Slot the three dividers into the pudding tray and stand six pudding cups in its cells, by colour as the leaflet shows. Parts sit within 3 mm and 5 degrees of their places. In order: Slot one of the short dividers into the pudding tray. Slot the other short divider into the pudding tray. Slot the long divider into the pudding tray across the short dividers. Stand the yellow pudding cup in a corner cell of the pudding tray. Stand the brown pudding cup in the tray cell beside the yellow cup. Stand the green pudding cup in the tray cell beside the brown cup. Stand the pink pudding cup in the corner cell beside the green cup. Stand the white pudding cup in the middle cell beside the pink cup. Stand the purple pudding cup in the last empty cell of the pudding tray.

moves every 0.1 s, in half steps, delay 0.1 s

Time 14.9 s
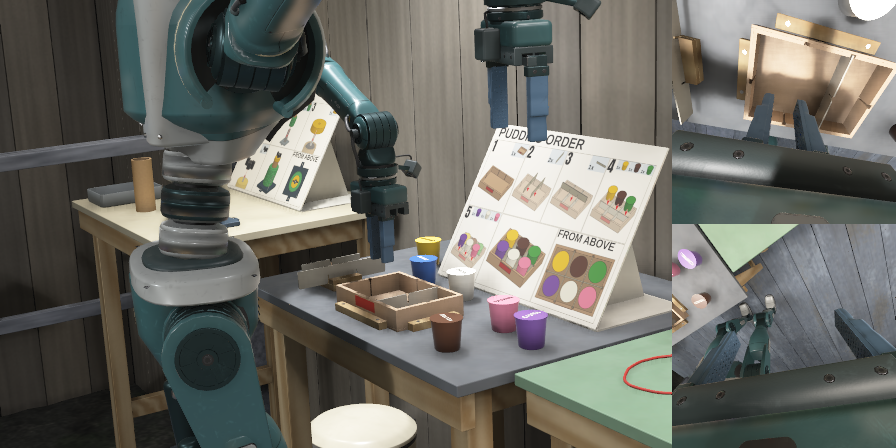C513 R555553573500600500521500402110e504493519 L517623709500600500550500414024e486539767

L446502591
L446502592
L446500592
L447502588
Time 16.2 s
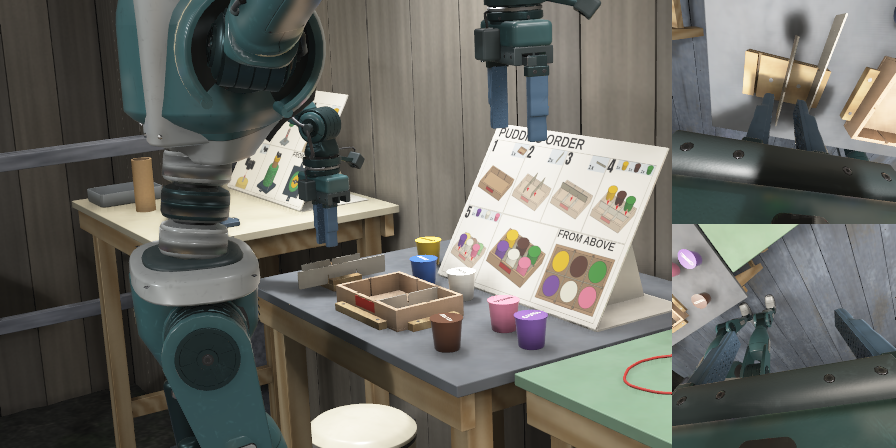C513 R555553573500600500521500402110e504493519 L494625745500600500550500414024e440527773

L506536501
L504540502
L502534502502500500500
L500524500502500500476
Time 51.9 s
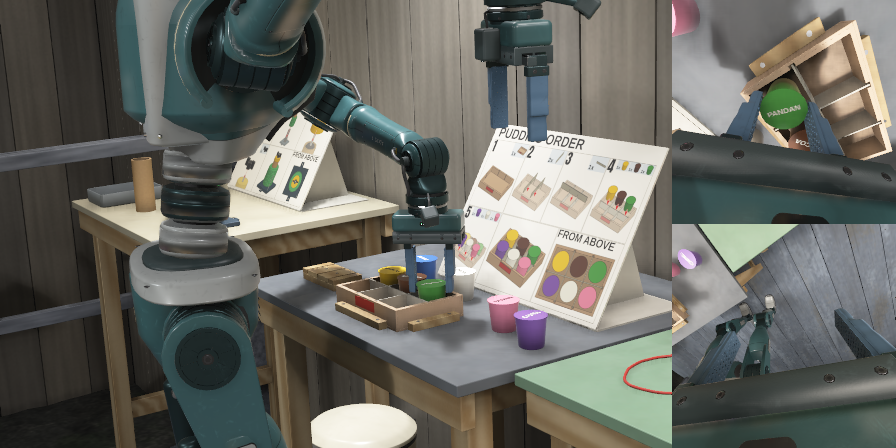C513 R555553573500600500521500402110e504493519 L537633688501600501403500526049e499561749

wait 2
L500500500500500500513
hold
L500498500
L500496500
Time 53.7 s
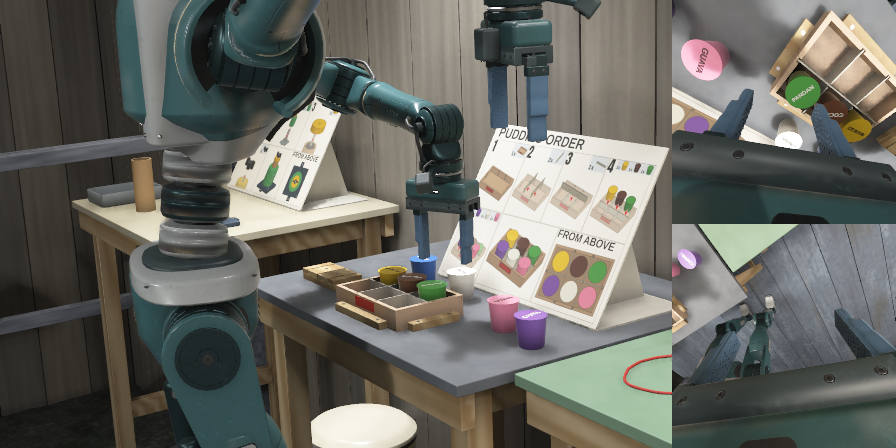C513 R555553573500600500521500402110e504493519 L543619683500600501422500562068e507554747

L524500481500536500500
L524500481500536498500
L524500481500536498500
L524500479500536500500
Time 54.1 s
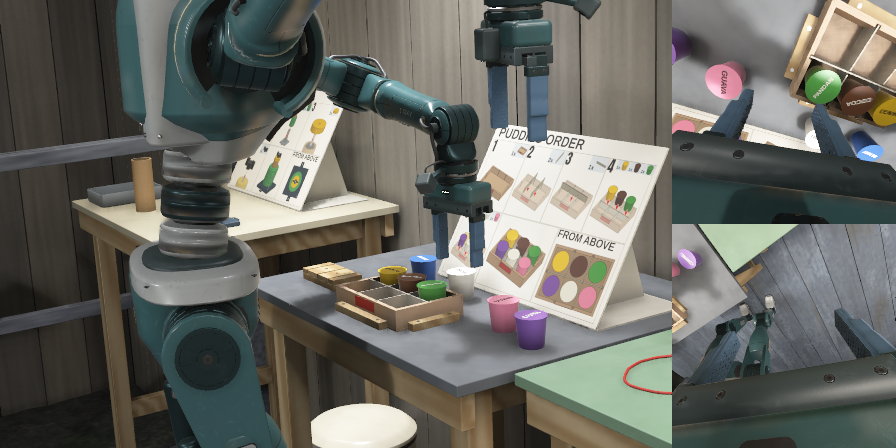C513 R555553573500600500521500402110e504493519 L549619679500600501442500581068e512553742

L524500481500536500500
L524500481500536500500
L524500481500536500500
L524502479500536500500
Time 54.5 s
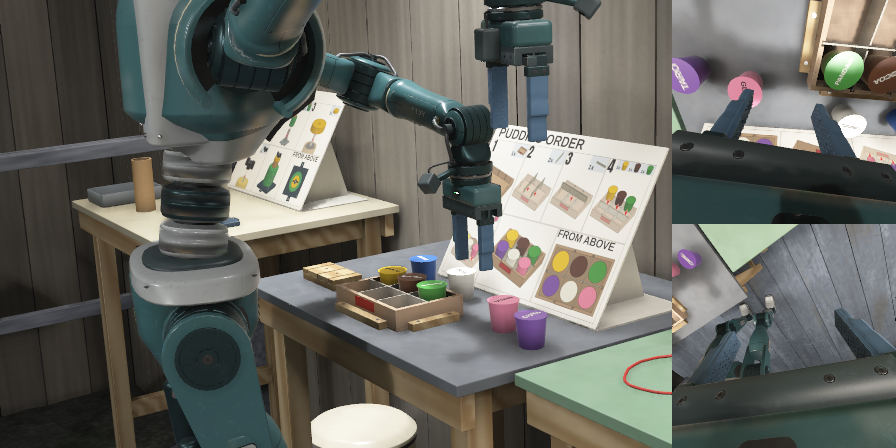C513 R555553573500600500521500402110e504493519 L554619675500600500466500594068e516552737

L524504479500536500500
L524504481500536500500
L522506483500536500500
L522510481500536500500
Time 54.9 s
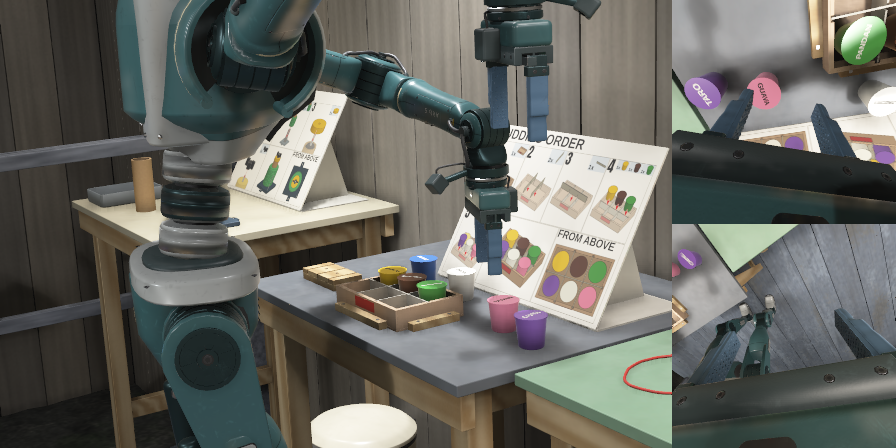C513 R555553573500600500521500402110e504493519 L559619670500600501493499600068e520551732

L520514482498536498500
L519518486498534498500
L513522491500524500500
L509524493500514500500
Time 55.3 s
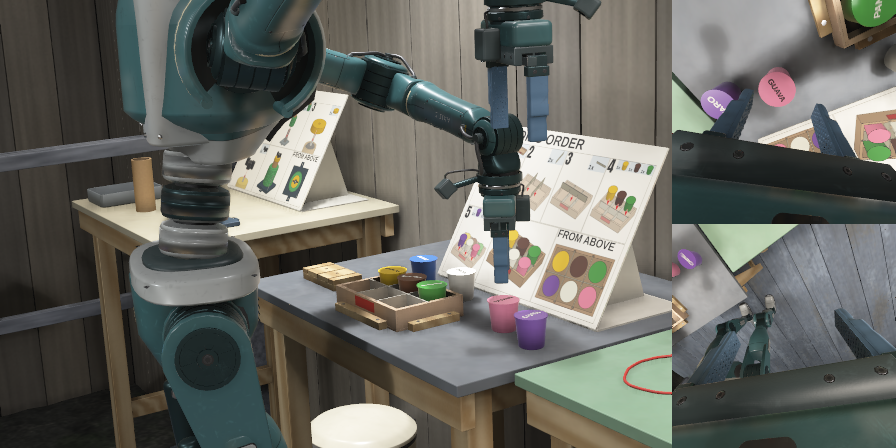C513 R555553573500600500521500402110e504493519 L564622667500600500520500598068e522551726

L504516496
hold
hold
L500500500
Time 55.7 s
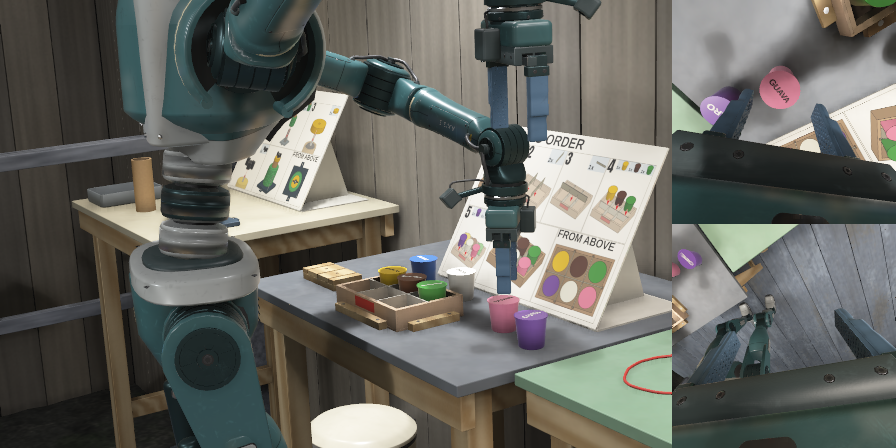C513 R555553573500600500521500402110e504493519 L565626666500600500526500597068e522553724

hold
L498510498
L491526495
L489536493
L493534495
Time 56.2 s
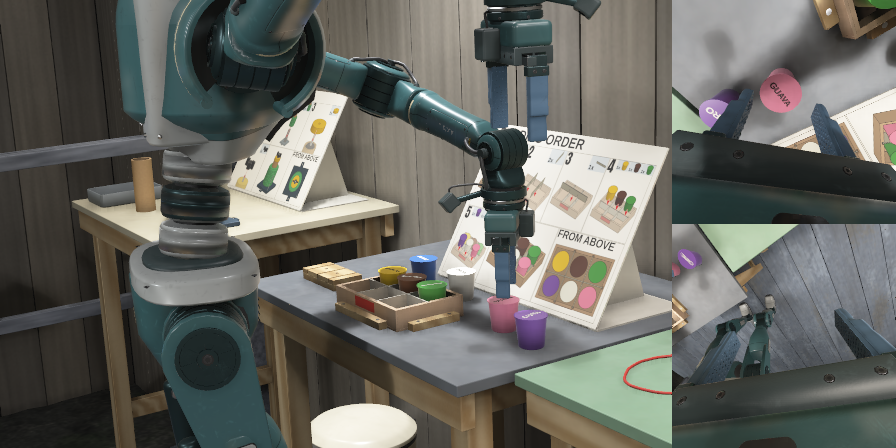C513 R555553573500600500521500402110e504493519 L564628665500600500526500597068e522554724

L498526498500500500477
L500514500
hold
L500502500
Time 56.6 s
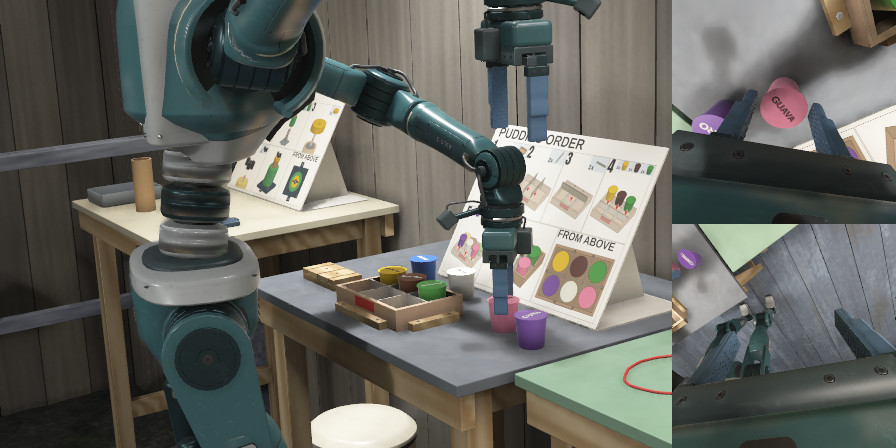C513 R555553573500600500521500402110e504493519 L563634665500600500526500597056e521557722

hold
hold
L500490500
L500472500
L496444502
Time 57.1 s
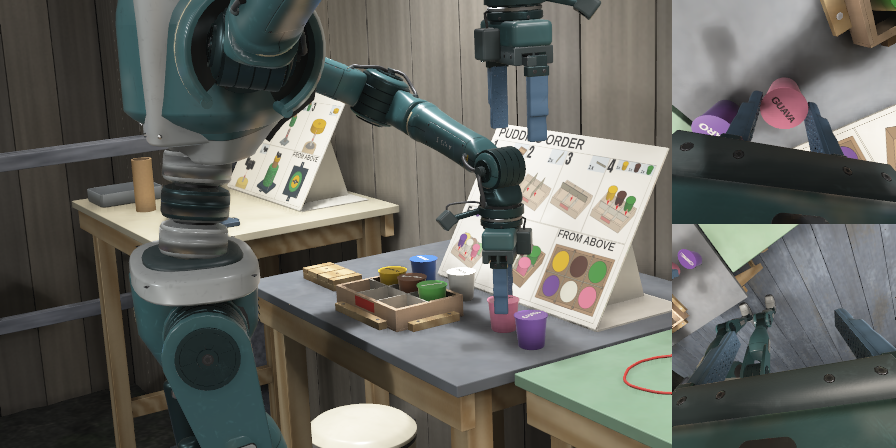C513 R555553573500600500521500402110e504493519 L563633665500600500526500597049e521556722

L487420506e507456529
L462426516
L431452532
L408480540
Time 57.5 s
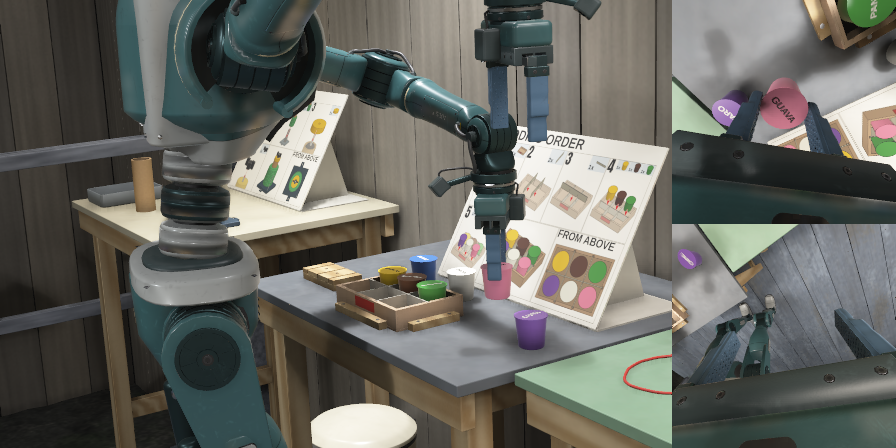C513 R555553573499600500521500402110e504493519 L559619666500600500526500597049e522549729

L398496543
L396506544
L402508541
L415508535
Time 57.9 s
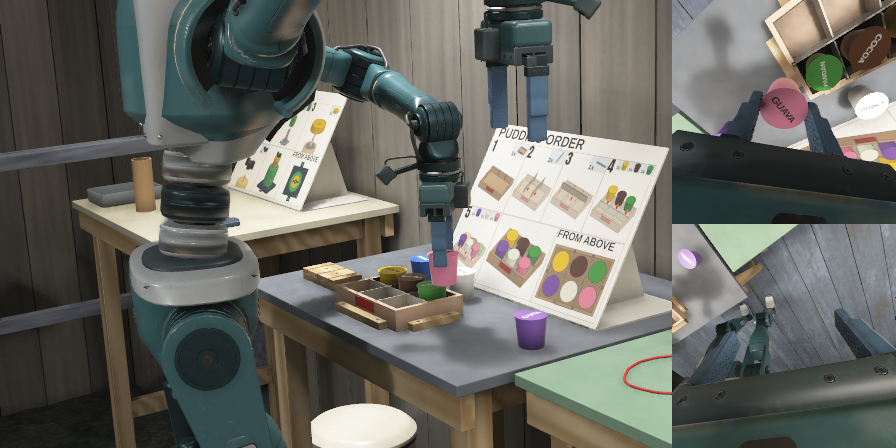C513 R555553573500600500521500402110e504493519 L539617675501600500526500597049e513548744

L440504525
L465502514
L485502506
hold
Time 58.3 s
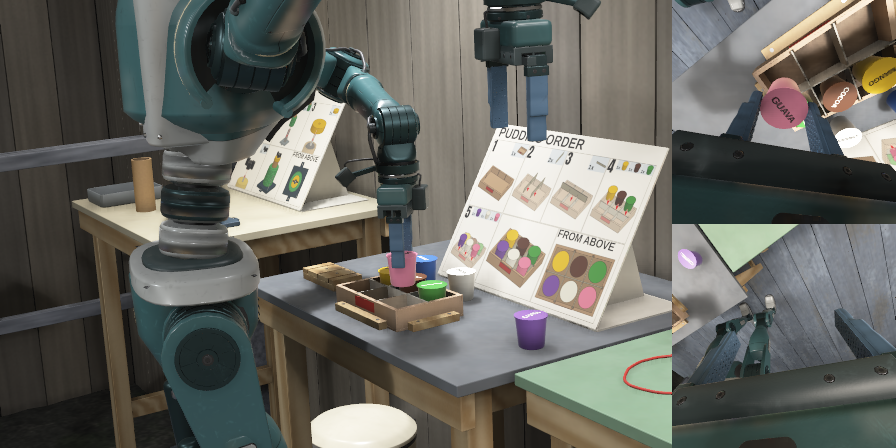C513 R555553573500600500521500402110e504493519 L525618680500600500526500597049e505549751

hold
hold
L502520500
L502542500502500500500
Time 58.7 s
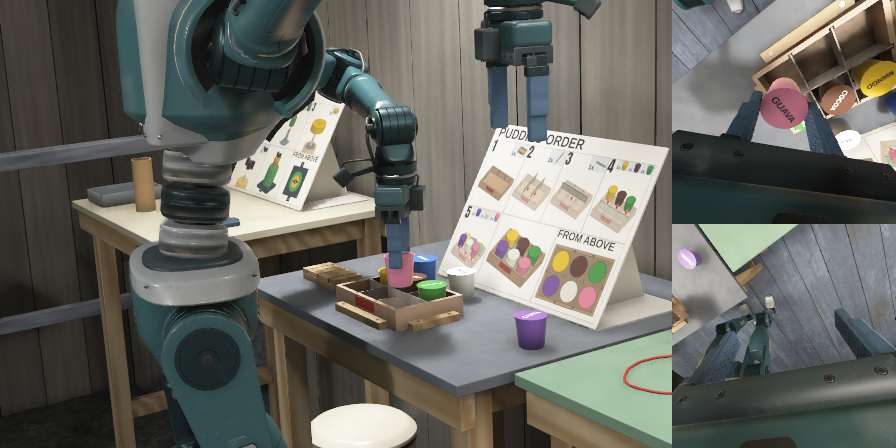C513 R555553573500600500521500402110e504493519 L525619681500600500526500597049e505549751

L500554498
L498558498e499522490
L500548500
L500532500
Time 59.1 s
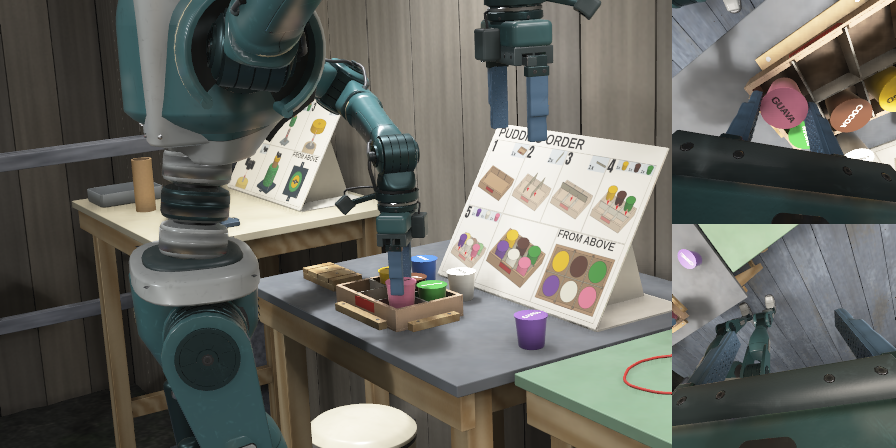C513 R555553573500600500521500402110e504493519 L525630681500600501526499597049e505554749

L500514500
hold
hold
L500500500500500500513
hold
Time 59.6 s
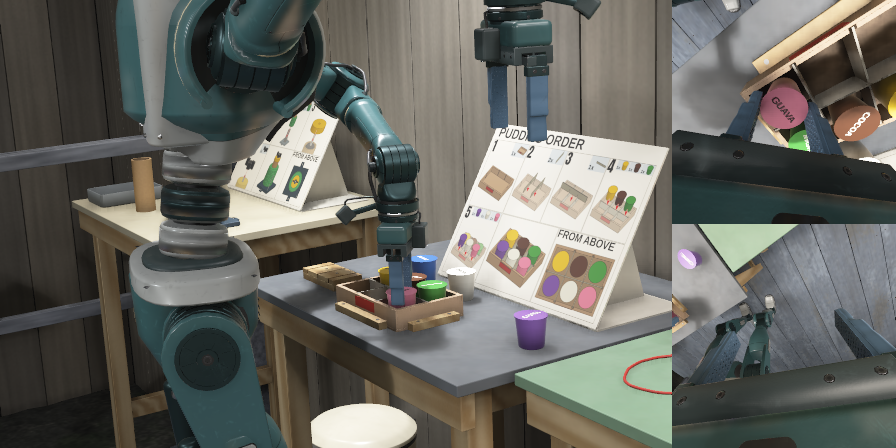C513 R555553573500600500521500402110e504493519 L525633681500600501526499597049e504556748

hold
L500496500
L500482500
L502462502500500500506
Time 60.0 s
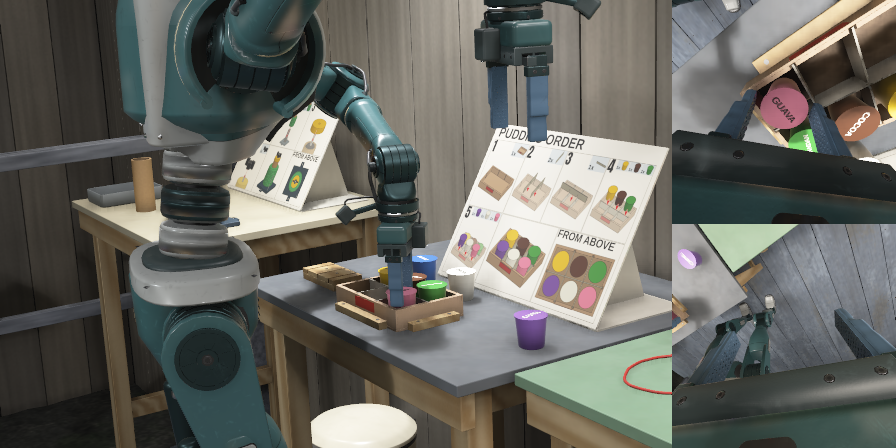C513 R555553573500600500521500402110e504493519 L525633681500600501526499597062e504556748

L511442511
L525432525
L548452549
L568480569
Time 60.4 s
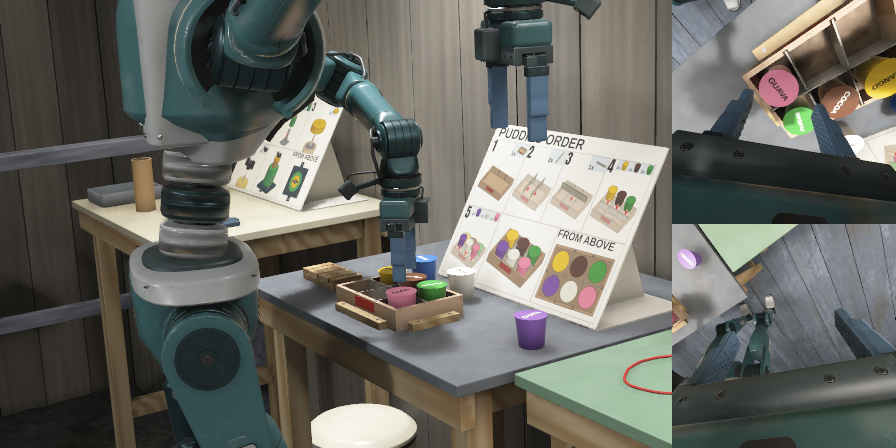C513 R555553573500600500521500402110e504493519 L527621683500600501526499597068e504550752

L577496580
L579500580e488476517
L575512574e495484509
L568522567
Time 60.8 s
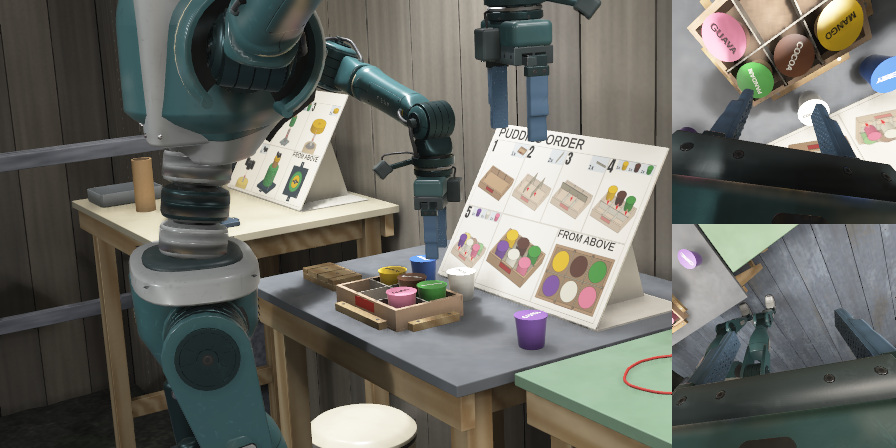C513 R555553573500600500521500402110e504493519 L543619699500600500526500597068e501544757

L545532545
L523534522
L507522507
hold
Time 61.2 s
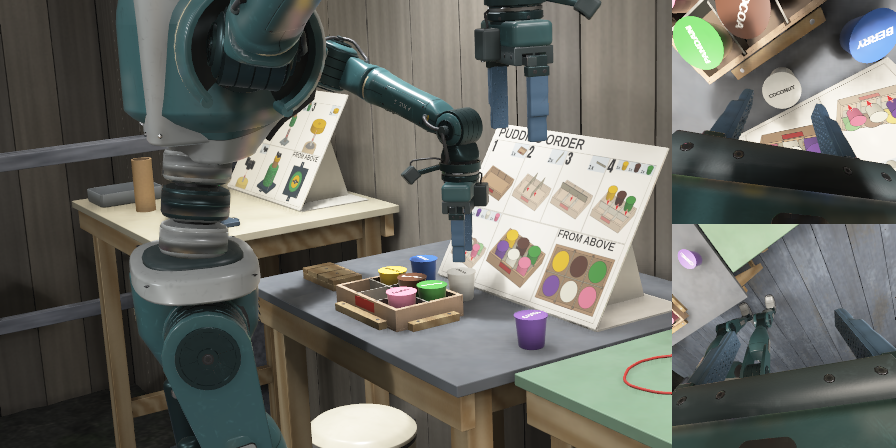C513 R555553573500600500521500402110e504493519 L553625709499600500526500597068e501545756

hold
hold
hold
L496518496
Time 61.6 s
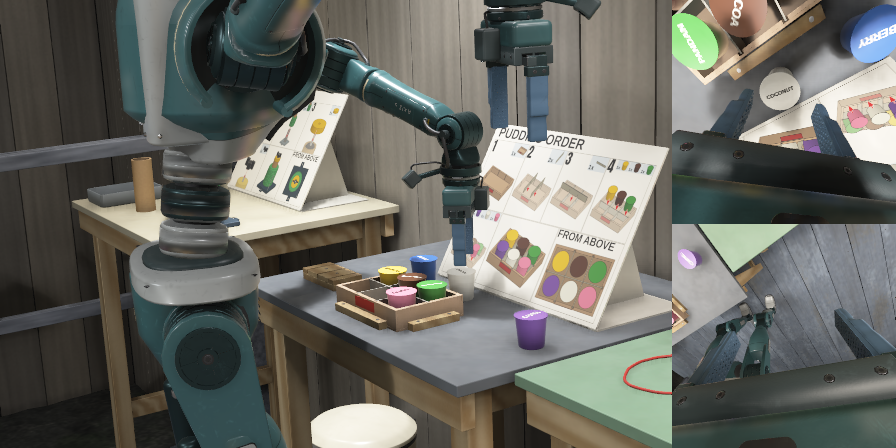C513 R555553573500600500521500402110e504493519 L553626710500600500526500597068e501545756

L491532493
L491536493
L498530496498500498477
L500522498
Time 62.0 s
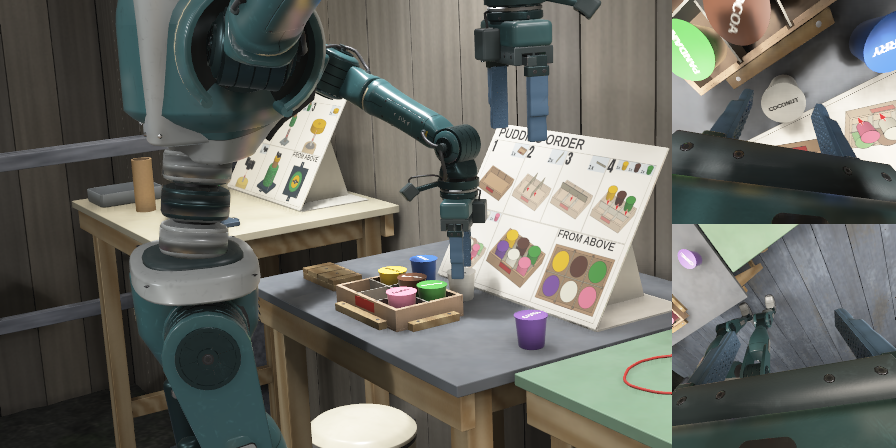C513 R555553573500600500521500402110e504493519 L552632708500600500526500597068e501548755

L500510500500500500500
hold
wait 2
L500498502
L500482502
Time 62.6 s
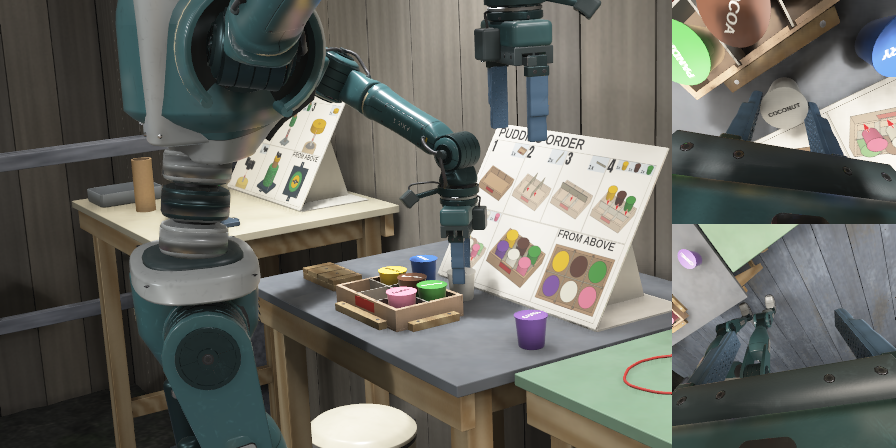C513 R555553573500600500521500402110e504493519 L552634708500600500526500597049e501549755

L500462500
L494438497
L483424492
L456436481
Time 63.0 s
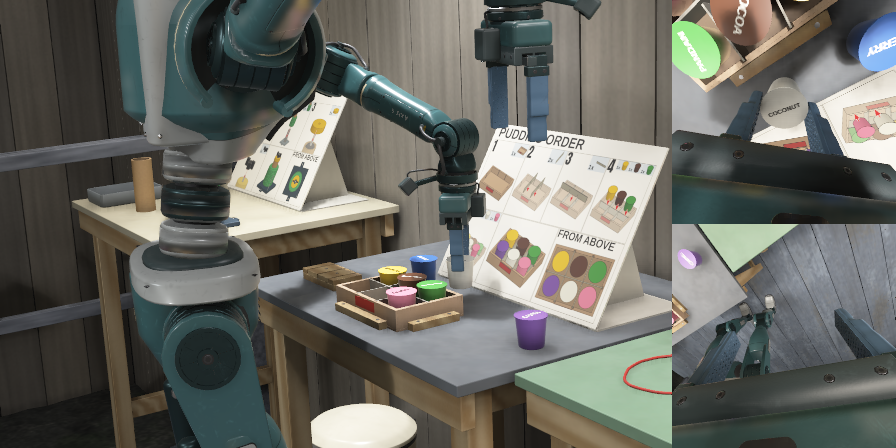C513 R555553573500600500521500402110e504493519 L551626708500600500526500597049e500546757

L426462470
L411486463e480494516
L405500460e483502510
L407504460e487508506
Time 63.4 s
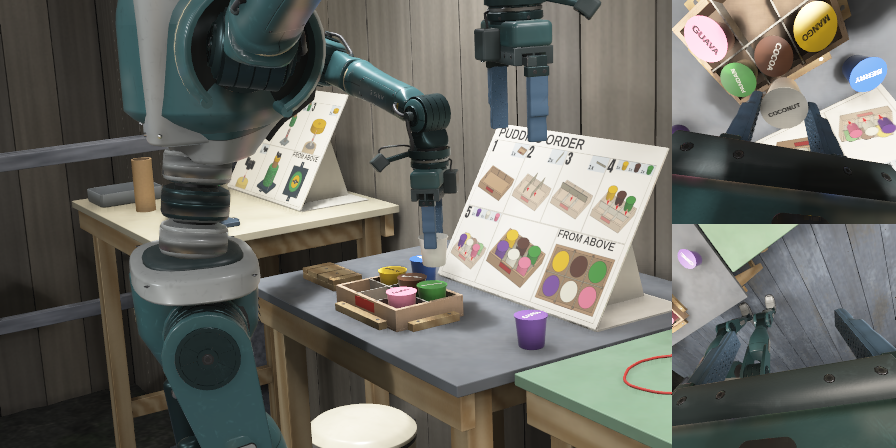C513 R555553573499600500521500402110e504493519 L537617702501600500526500597049e496542761

L415506463
L437506473
L458504481
L479502490
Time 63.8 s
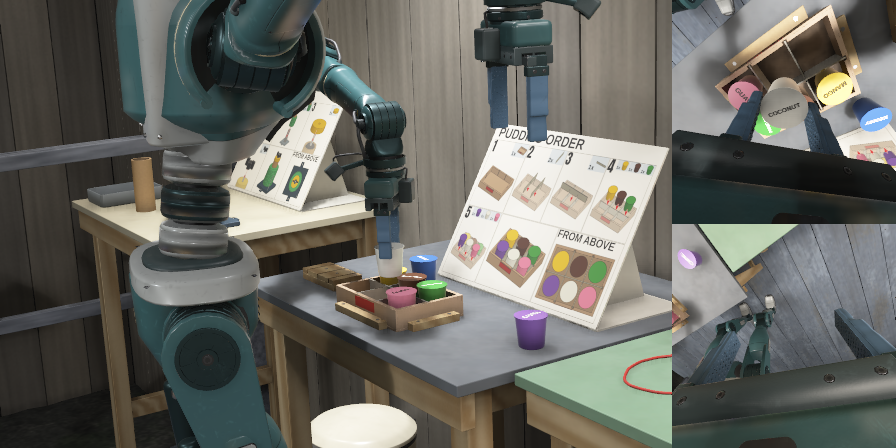C513 R555553573500600500521500402110e504493519 L520618695501600500526500597049e493545762

L494500497
hold
hold
L500520500
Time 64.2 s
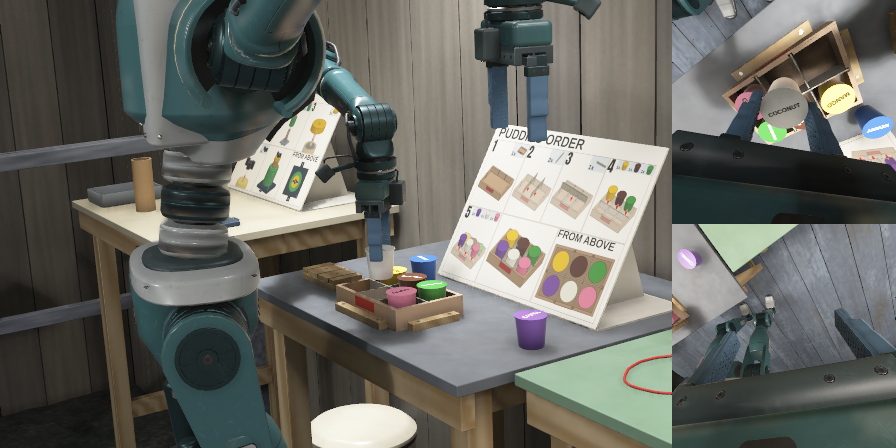C513 R555553573500600500521500402110e504493519 L517618693500600500526500597049e493545762

L500542498
L500556498
L500558500
L500546500
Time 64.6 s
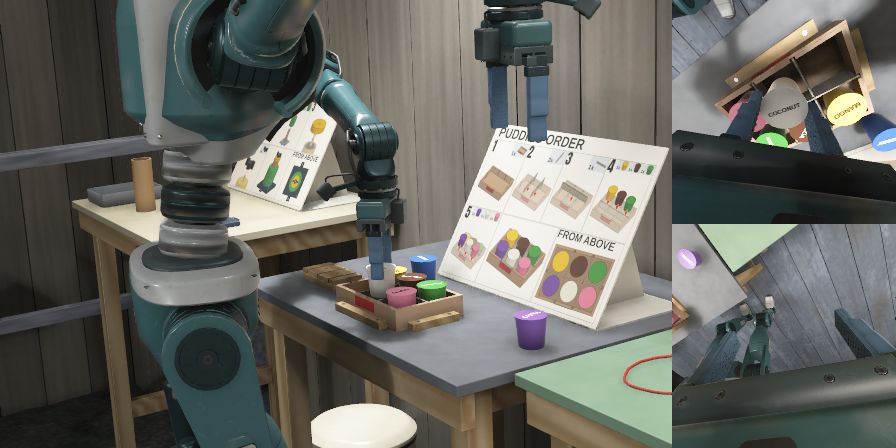C513 R555553573500600500521500402110e504493519 L517627693500600500526500597049e493549760

L500530500
L500516500
hold
L500502500
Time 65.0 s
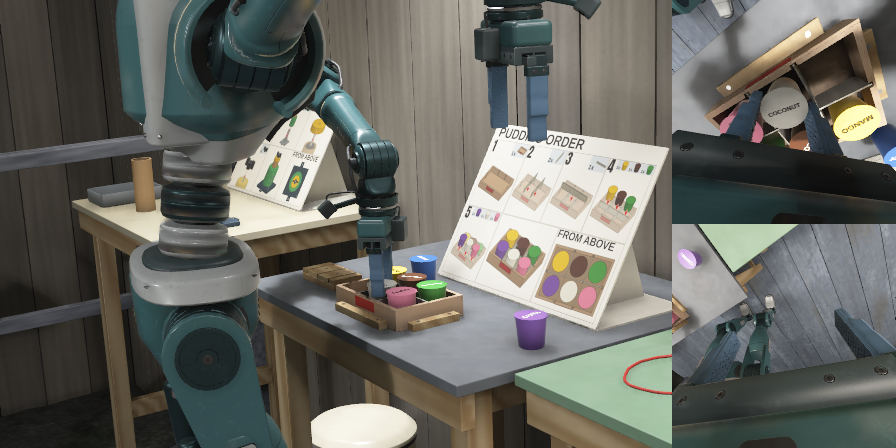C513 R555553573500600500521500402110e504493519 L517633693500600500526500597049e493553759

hold
L500502500500500500513
hold
L500500500
hold
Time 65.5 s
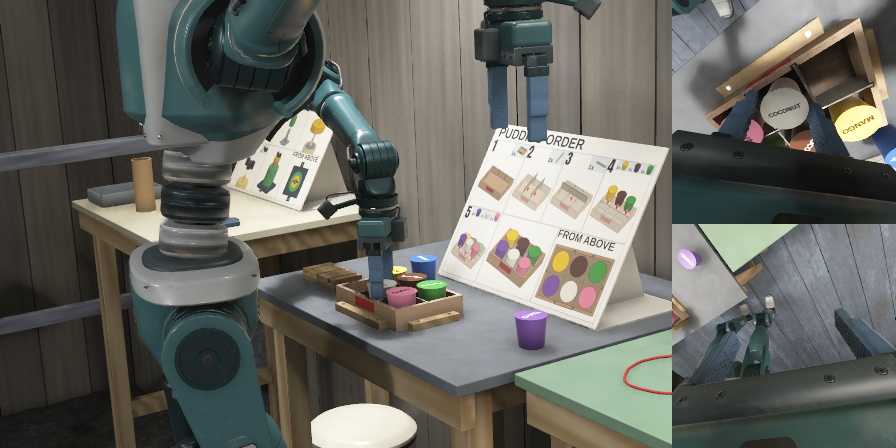C513 R555553573500600500521500402110e504493519 L517633693500600500526500597062e493553759

L500494500
L500484500
L502468500500502500506
L506448495500506500500e511472505
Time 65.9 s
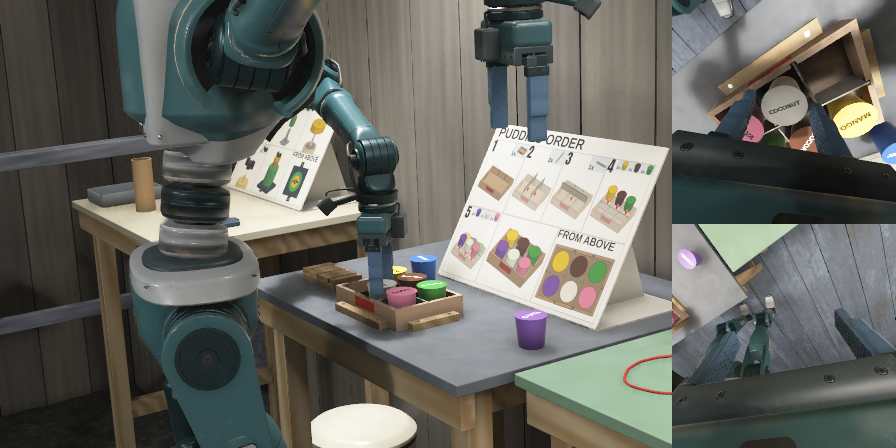C513 R555553573500600500521500402110e504493519 L517631693500600500526500597062e493552759

L513438491500512500500
L531450472500522500500
L550470456500532500500
L561486447502536500500
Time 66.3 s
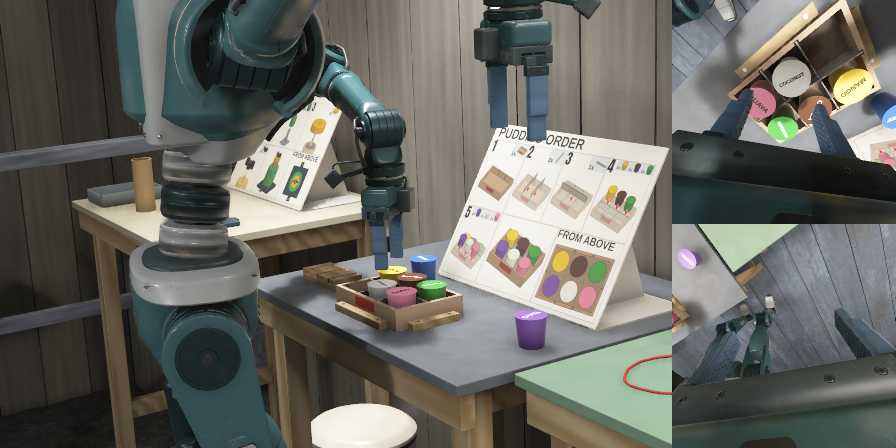C513 R555553573500600500521500402110e504493519 L522620689501600500538500593068e497547759

L560496445502536500500
L560500443500534500500
L560500445498534500500
L562500445500536500500
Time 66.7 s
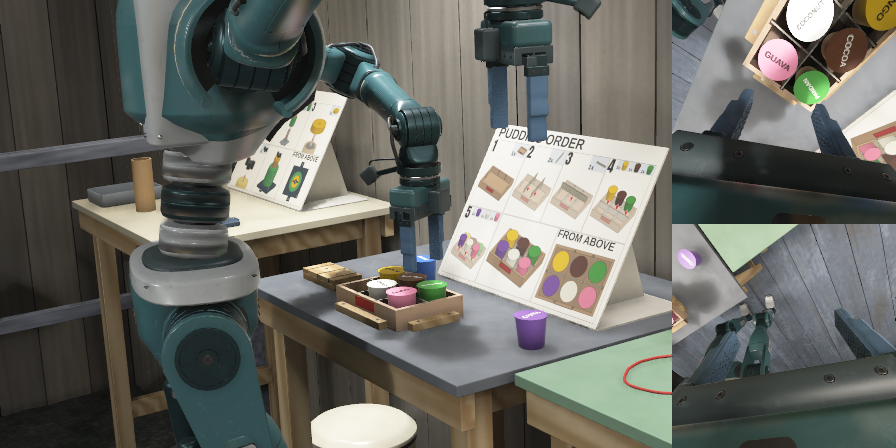C513 R555553573500600500521500402110e504493519 L536619677500600500561500579068e510547747

L562500445500536500500
L560500445500534500500
L561500447500534498500
L563500447498534498500
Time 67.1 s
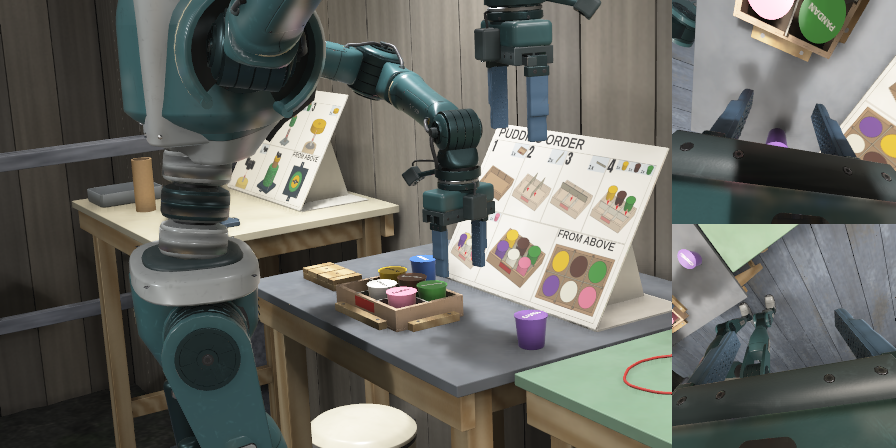C513 R555553573500600500521500402110e504493519 L549619665499600501580500560068e520547734

L562500445498536500500
L560500445500536498500
L560502445500534498500
L557514449500534498500
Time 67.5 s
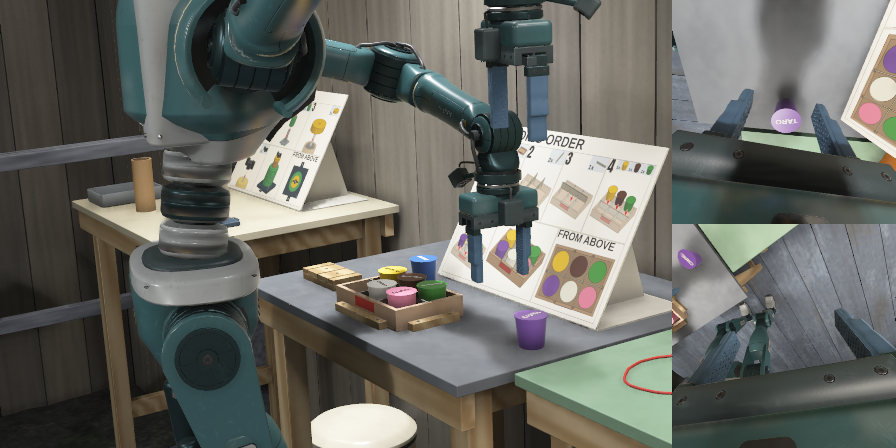C513 R555553573500600500521500402110e504493519 L563619654500600500593500537068e526546719

L551524454500532500500
L535530470500522500500
L518530484500512498500
L506522495
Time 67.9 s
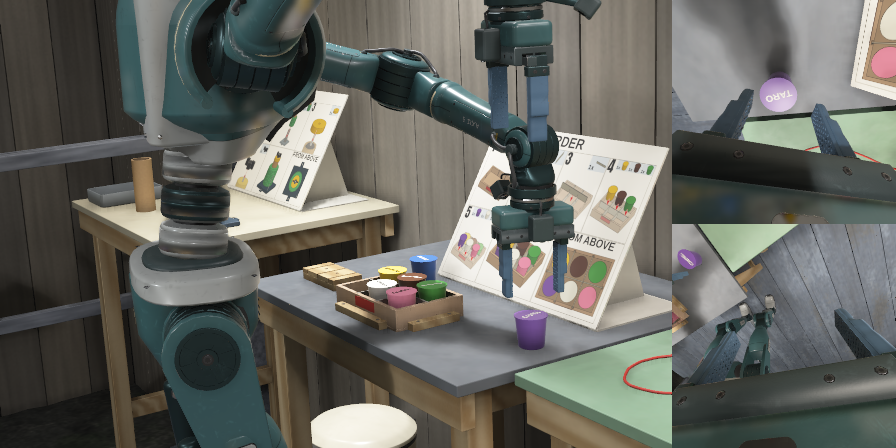C513 R555553573500600500521500402110e504493519 L572624645499600500598501518068e529548703

hold
hold
hold
L494506497
L485512492
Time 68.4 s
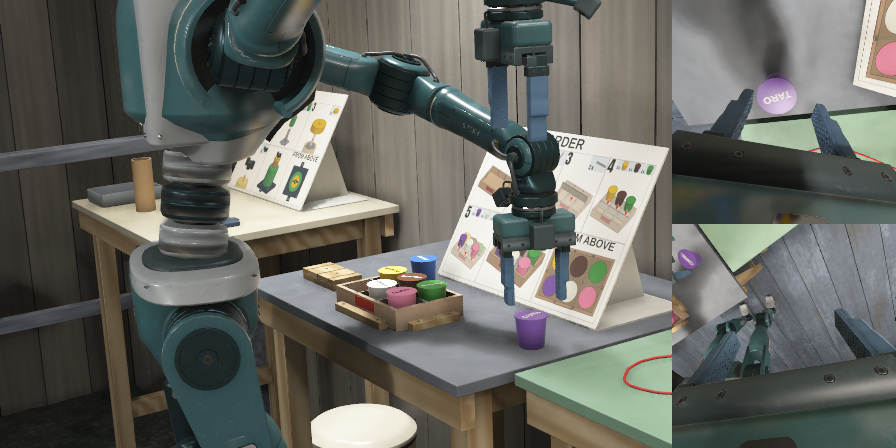C513 R555553573500600500521500402110e504493519 L572626645500600500599500517068e528550701

L487522493
L496528498
L500530500
L500526500500500500476
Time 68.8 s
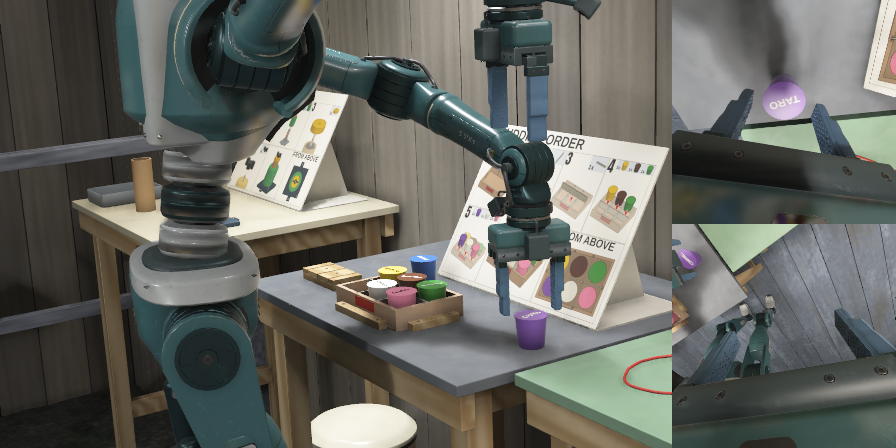C513 R555553573500600500521500402110e504493519 L570630644500600500598500517068e528552701

L498516498
L500508500
hold
hold
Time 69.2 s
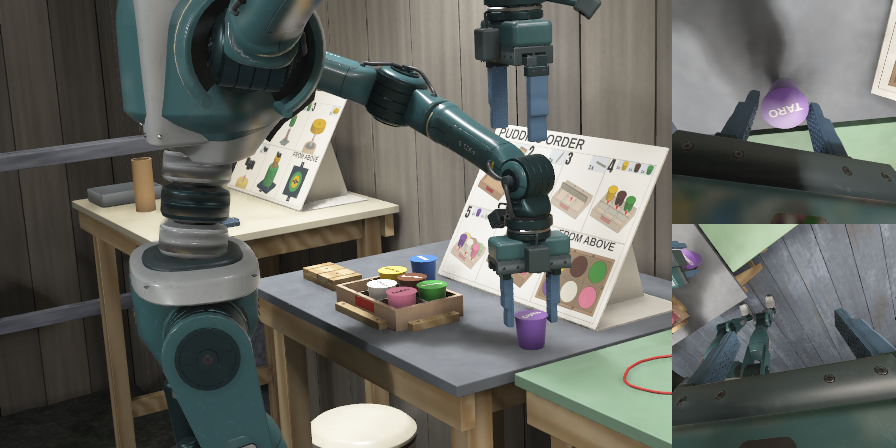C513 R555553573500600500521500402110e504493519 L570634644500600500598500517051e527554699

hold
L500498500
L500482500
L500460500
L495434507500504500500
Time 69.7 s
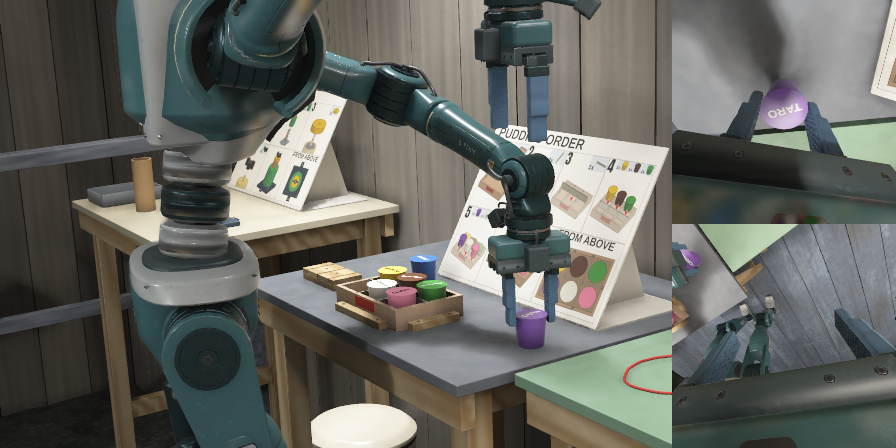C513 R555553573500600500521500402110e504493519 L570633644500600500598500517049e527553700

L486420516500508500500
L464434540500510500500
L441462563500512502500
L428486576500514502500
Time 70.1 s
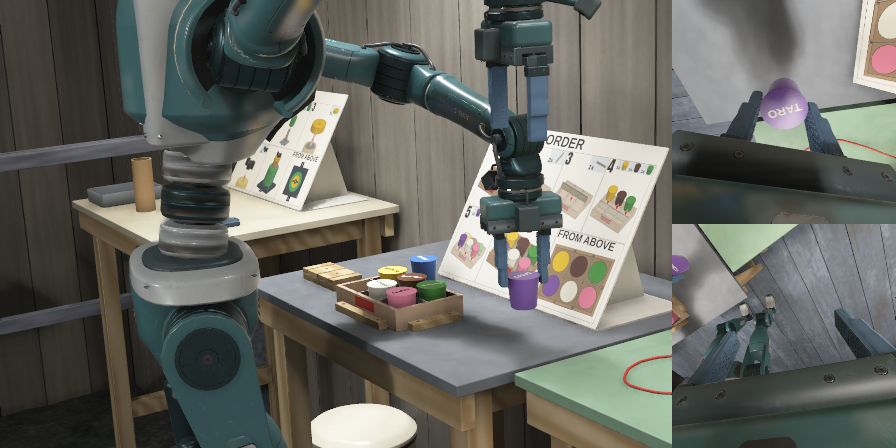C513 R555553573500600500521500402110e504493519 L566618648501600500599499513049e529545710

L426498579500516502500
L424504579500516502500
L424506579500514502500
L424506581500514502500
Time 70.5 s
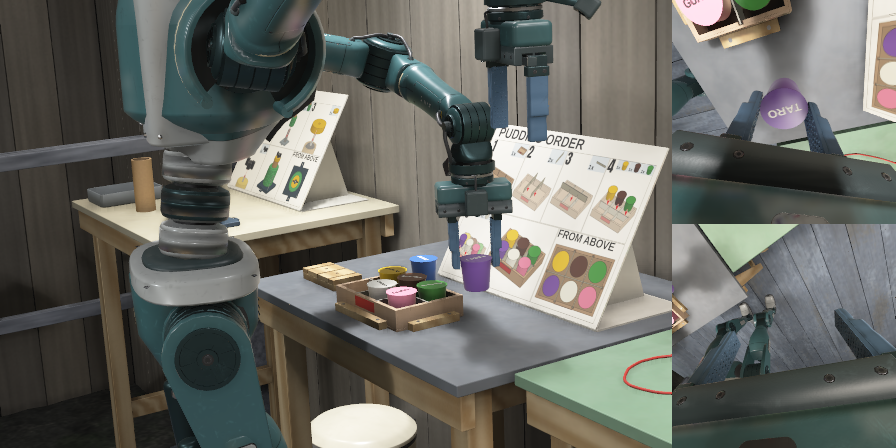C513 R555553573499600500521500402110e504493519 L551616664501600500600499501049e523543731

L424504581500516502500e448484580
L424504579500516502500
L426504579500514500500
L424504579502514500500
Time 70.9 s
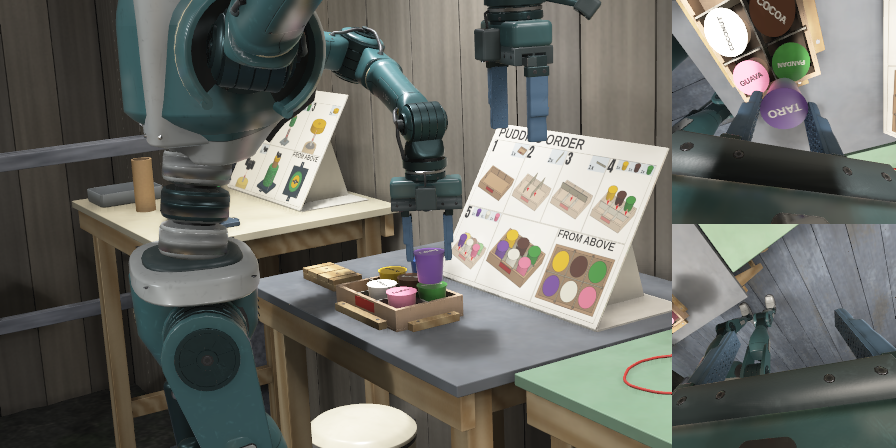C513 R555553573499600500521500402110e504493519 L534617681500600499600500490049e511540749

L424504577502514502500
L428504574500514502500
L435504570500514502500
L450502554500510502500
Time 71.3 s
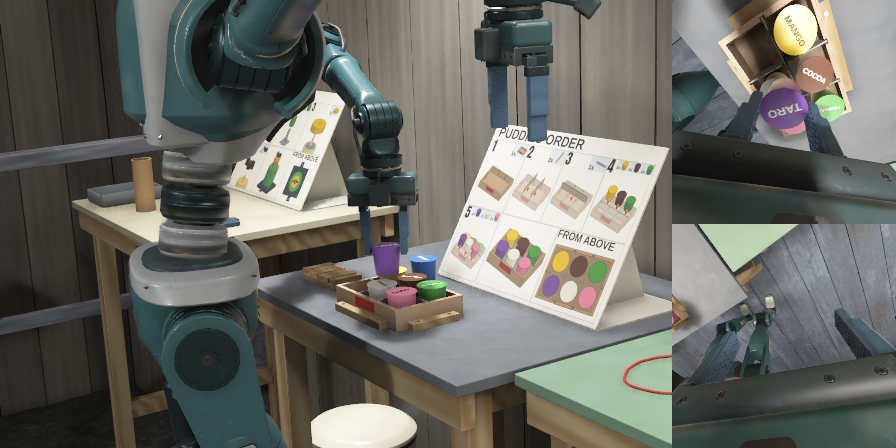C513 R555553573500600500521500402110e504493519 L518618698500600500598500480049e493537764

L466500536500506500500
L484500516
hold
hold
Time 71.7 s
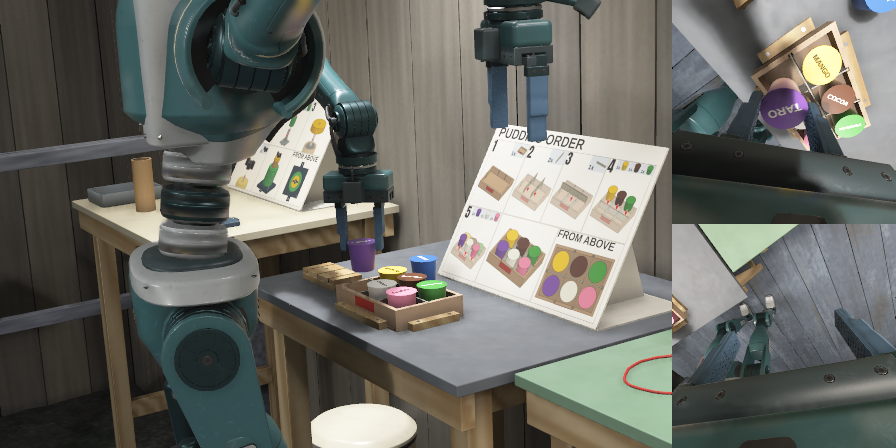C513 R555553573500600500521500402110e504493519 L510618706500600499597499474049e481535770

hold
L500520500e510504495
L500542500502500500500e519516488
L502556500e519524488
